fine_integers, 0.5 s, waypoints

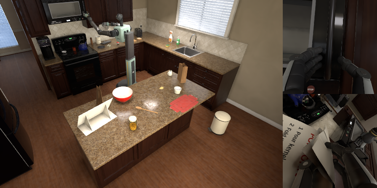R 722 -176 1440, 82 57 -1, -43 64 64, 0, tips 0 -6 142, 23 -4 145, 0 11 151, -23 -6 144. L 919 77 1693, 87 -32 37, -35 -94 0, 39, tips 0 30 145, 23 -28 147, 0 -27 147, -23 -28 146. Base. Camera -1996 2550 2303, 43 -68 -59, -85 -53 0
72227,-17563,143990,824,16763,10039,0,0,-632,14243,2303,-412,14478,0,1110,15064,-2303,-604,14363,91945,7665,169259,15883,-2820,23408,3944,0,2979,14458,2303,-2755,14655,0,-2735,14652,-2303,-2766,14645,0,0,0

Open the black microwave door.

72164,-17518,144038,807,16778,10031,13,0,99,13912,2303,-621,14368,0,-676,14314,-2303,-701,14304,92356,7442,169503,15933,-2782,23428,3952,0,2987,14451,2303,-2787,14662,0,-2767,14658,-2303,-2798,14652,6,12,3
